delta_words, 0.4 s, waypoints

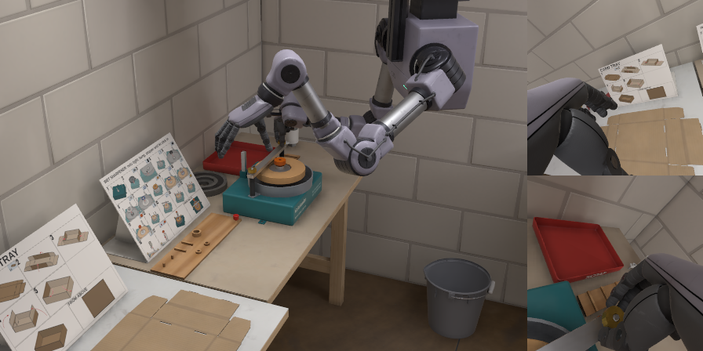R 52 1017 2437, 0 100 0, -19 0 98, 25, tips 15 26 124, 22 65 125, 5 66 126, -12 43 56, -28 40 51. L -53 674 1575, 0 100 0, 99 0 12, 96, tips 15 12 123, 26 -105 124, 5 -106 125, -16 -106 122, -40 -102 103. Base. Camera 1202, -1 43 90, 100 1 0

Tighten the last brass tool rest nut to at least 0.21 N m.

R right 1 near 2 ccw 51 open 8t500495500i500504500m500504499r500500500l500499501 L right 1 down 1t500500500 B500500500
